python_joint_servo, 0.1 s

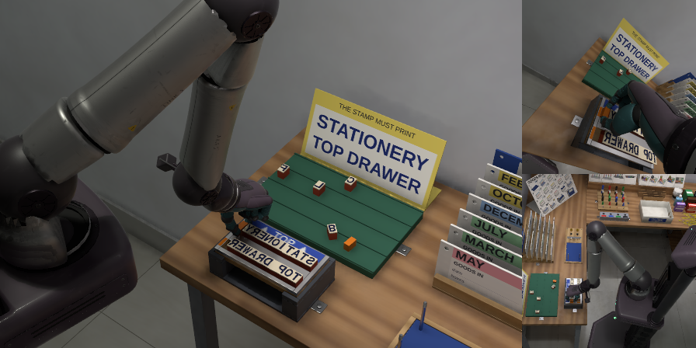R joints 19 57 16 132 -5 -43 -20, 416 35 63, 1 3 -100, 98 19 2, 8, tips 16 31 124, 15 64 126, 7 45 62, -10 43 56, -22 42 51. Torso joints 817. Base. Camera -167 -778 1087, 46 59 -67, 77 -63 -3
arm.servo_j([0.325, 0.991, 0.274, 2.307, -0.082, -0.748, -0.353])
arm.gripper.move(0.008)
arm.move_thumb(0.016, 0.031, 0.124)
arm.move_index(0.015, 0.064, 0.126)
arm.move_middle(0.007, 0.045, 0.062)
arm.move_ring(-0.010, 0.043, 0.056)
arm.move_little(-0.022, 0.042, 0.051)
torso.move(0.817)
base.move(0.000, 0.000, 0.000)

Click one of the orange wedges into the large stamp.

arm.gripper.move(0.013)
arm.move_thumb(0.017, 0.027, 0.124)
arm.move_index(0.016, 0.068, 0.126)
arm.move_little(-0.021, 0.041, 0.051)
